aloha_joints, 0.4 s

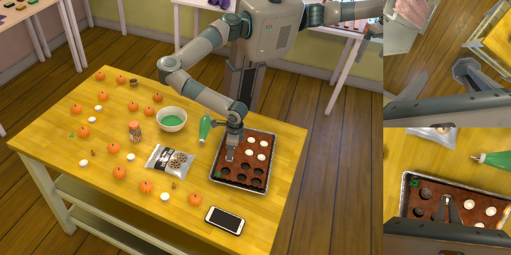R joints 81 63 -91 103 -96 82 -20, 570 -415 36, 0 0 -100, -87 50 0, 9. L joints 115 63 -84 125 116 -106 67, 429 324 323, 0 0 -100, 0 -100 0, 128. Torso joints 780. Base. Camera 1334 -868 1075, -67 24 -71, 32 95 2
[2.012, 1.100, -1.472, 2.188, 2.031, -1.844, 1.162, 1.00, 1.422, 1.099, -1.594, 1.795, -1.674, 1.431, -0.346, 0.07, 0.780, 0.000, 0.000, 0.000]

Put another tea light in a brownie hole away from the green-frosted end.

[2.012, 1.100, -1.472, 2.187, 2.031, -1.845, 1.162, 1.00, 1.425, 1.099, -1.591, 1.794, -1.670, 1.437, -0.348, 0.17, 0.780, 0.000, 0.000, 0.000]
